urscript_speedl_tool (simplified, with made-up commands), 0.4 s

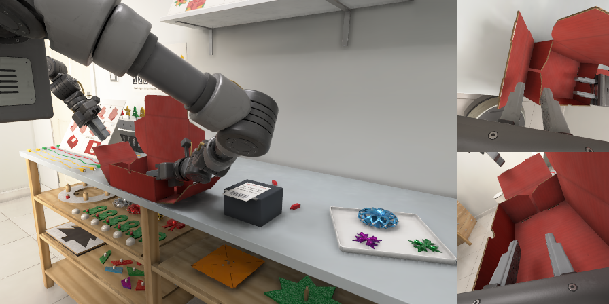R -230 289 928, -75 29 59, 65 21 72, 37. L -446 188 1069, 59 81 -2, 68 -51 -53, 25. Base. Camera 1149, 0 22 97, 100 -1 0

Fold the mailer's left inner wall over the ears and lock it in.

right: speedl(in_tool([0.000, 0.000, 0.000, 0.00, 0.00, 0.00]), a=5)
right: rq_move(168)
left: speedl(in_tool([0.040, -0.139, -0.042, -0.02, 0.00, -0.01]), a=5)
left: rq_move(198)
set_base([0.000, 0.000, 0.000])
